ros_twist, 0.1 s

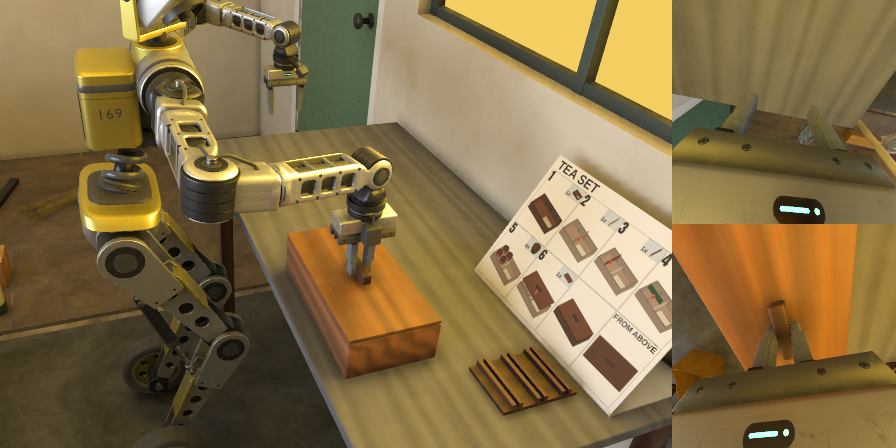R 339 -459 103, 0 0 -100, 100 4 0, 20. L 394 282 117, 0 0 -100, -100 -4 0, 70. Base. Camera -58 -1337 803, 31 79 -53, 94 -32 7

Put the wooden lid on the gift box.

right_twist: {linear: {x: -0.001, y: 0.001, z: -0.012}, angular: {x: 0.00, y: 0.00, z: 0.00}}
right_gripper: {position: 0.001}
left_twist: {linear: {x: 0.000, y: 0.000, z: 0.000}, angular: {x: 0.00, y: 0.00, z: 0.00}}
left_gripper: {position: 0.070}
cmd_vel: {linear: {x: 0.000, y: 0.000}, angular: {z: 0.00}}
